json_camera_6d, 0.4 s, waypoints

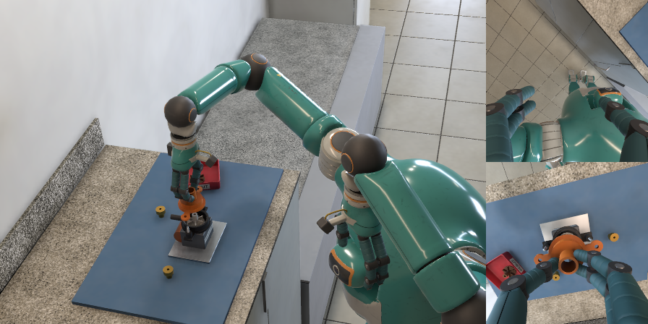R -129 71 1844, 5 78 62, -43 58 -69, 18, tips 0 -18 145, 12 17 146, -12 17 146. L 206 174 1353, 5 79 62, -40 -55 73, 92, tips 0 55 145, 12 -54 147, -12 -54 147. Base. Camera 2288, -6 -78 -62
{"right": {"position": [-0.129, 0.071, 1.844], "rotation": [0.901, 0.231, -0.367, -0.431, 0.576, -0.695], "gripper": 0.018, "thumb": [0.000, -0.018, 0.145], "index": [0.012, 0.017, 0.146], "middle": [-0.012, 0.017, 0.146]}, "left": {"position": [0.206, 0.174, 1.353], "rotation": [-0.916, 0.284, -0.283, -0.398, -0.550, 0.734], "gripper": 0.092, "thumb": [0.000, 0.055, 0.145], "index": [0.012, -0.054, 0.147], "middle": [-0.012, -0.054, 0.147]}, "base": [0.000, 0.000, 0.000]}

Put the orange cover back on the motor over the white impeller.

{"right": {"position": [-0.123, 0.094, 1.859], "rotation": [0.897, 0.236, -0.374, -0.439, 0.575, -0.691], "gripper": 0.003, "thumb": [0.000, -0.010, 0.142], "index": [0.012, 0.009, 0.143], "middle": [-0.012, 0.011, 0.144]}, "left": {"position": [0.206, 0.175, 1.353], "rotation": [-0.916, 0.284, -0.283, -0.398, -0.550, 0.734], "gripper": 0.093, "thumb": [0.000, 0.055, 0.145], "index": [0.012, -0.054, 0.147], "middle": [-0.012, -0.054, 0.147]}, "base": [0.000, 0.000, 0.000]}
